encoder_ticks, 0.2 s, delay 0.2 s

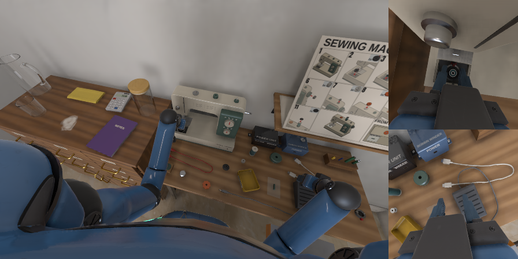R joints 39 -8 135 9 -98 -15, 389 -418 108, 47 -17 -87, -35 -94 0, 44. L joints -2 11 107 1 -90 -3, 590 197 78, 48 -3 -88, -8 -100 -1, 30. Torso joints 560. Base. Camera 102 15 757, 57 12 -81, 20 -98 0
2489,1956,3585,2153,931,1880,44,2029,2174,3271,2057,1025,2017,30,560,0,0,2048

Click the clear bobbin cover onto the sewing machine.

2489,1956,3584,2153,930,1880,44,1988,2158,3365,2082,949,1994,43,560,0,0,2048
